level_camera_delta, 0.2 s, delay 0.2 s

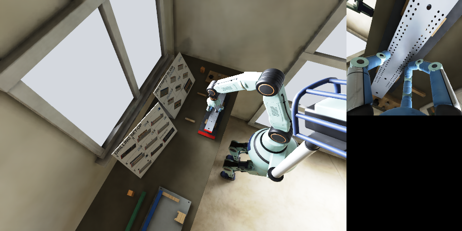R 269 1168 676, 15 99 -4, -90 15 41, 33, tips 0 -42 146, 6 15 139, -6 15 139. Base. Camera 1238, -3 88 47, 100 3 0

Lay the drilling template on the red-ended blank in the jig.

R500508501500500500485t500531490i489482489m510482490 B500500500
